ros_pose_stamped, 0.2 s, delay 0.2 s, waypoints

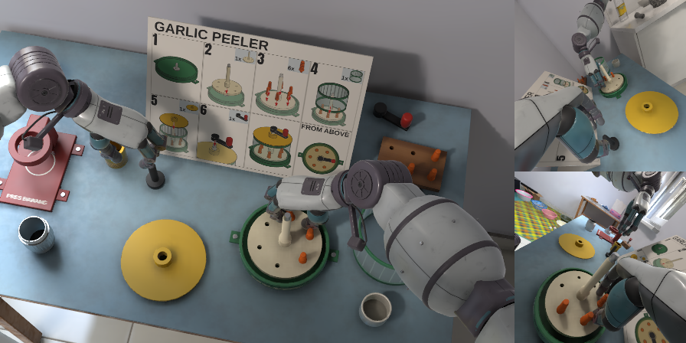R 562 -252 55, 1 5 -100, 20 98 5, 29, tips 22 36 153, 29 86 155, 6 84 154. L 594 66 154, 0 -1 -100, -7 100 -1, 32, tips 22 -32 153, 30 -84 154, 6 -85 154. Camera 33 -260 1387, 42 7 -91, 16 -99 0
right_pose: {position: {x: 0.5616, y: -0.2520, z: 0.0546}, orientation: {x: 0.099, y: 0.995, z: 0.026, w: 0.004}}
right_gripper: {position: 0.0287}
right_thumb: {thumb_x: 0.0215, thumb_y: 0.0358, thumb_z: 0.1534}
right_index: {index_x: 0.0294, index_y: 0.0860, index_z: 0.1550}
right_middle: {middle_x: 0.0060, middle_y: 0.0838, middle_z: 0.1540}
left_pose: {position: {x: 0.5937, y: 0.0659, z: 0.1545}, orientation: {x: -0.037, y: 0.999, z: -0.004, w: 0.002}}
left_gripper: {position: 0.0321}
left_thumb: {thumb_x: 0.0215, thumb_y: -0.0318, thumb_z: 0.1527}
left_index: {index_x: 0.0299, index_y: -0.0840, index_z: 0.1544}
left_middle: {middle_x: 0.0059, middle_y: -0.0847, middle_z: 0.1541}

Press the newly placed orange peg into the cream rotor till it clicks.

right_pose: {position: {x: 0.5609, y: -0.2519, z: 0.0689}, orientation: {x: 0.099, y: 0.995, z: 0.033, w: 0.005}}
right_gripper: {position: 0.0257}
right_thumb: {thumb_x: 0.0217, thumb_y: 0.0360, thumb_z: 0.1535}
right_index: {index_x: 0.0298, index_y: 0.0811, index_z: 0.1546}
right_middle: {middle_x: 0.0059, middle_y: 0.0816, middle_z: 0.1544}
left_pose: {position: {x: 0.5933, y: 0.0654, z: 0.1552}, orientation: {x: -0.037, y: 0.999, z: -0.004, w: 0.001}}
left_gripper: {position: 0.0329}
left_thumb: {thumb_x: 0.0210, thumb_y: -0.0312, thumb_z: 0.1527}
left_index: {index_x: 0.0300, index_y: -0.0843, index_z: 0.1540}
